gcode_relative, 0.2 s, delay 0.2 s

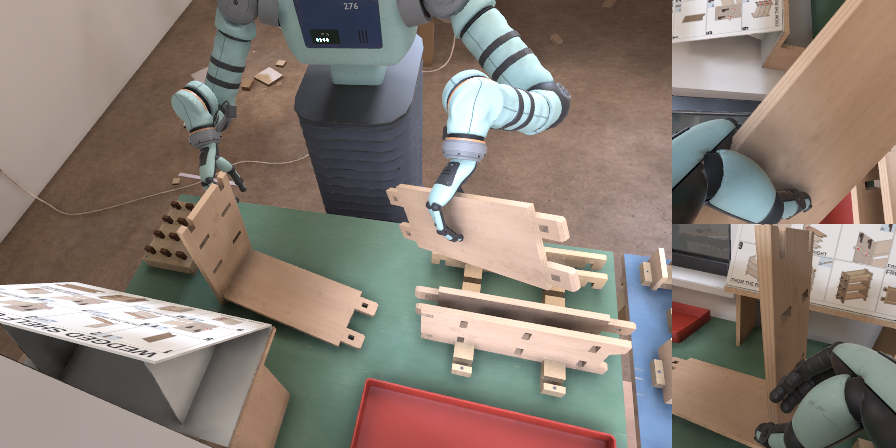R 488 -150 1003, 11 57 -81, 98 -19 1, 19, tips 12 23 105, 18 55 105, 3 56 105. L 574 305 1080, 37 41 -83, -78 63 -4, 6, tips 14 -29 105, 19 -47 105, 4 -48 105. Base. Camera 991 298 1692, -53 -26 -81, -23 96 -15

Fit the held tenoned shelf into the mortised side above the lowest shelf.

T2 G91 G1 X5.7 Y-30.6 Z3.8 A5.2 B-3.7 C-7.6 S0.0
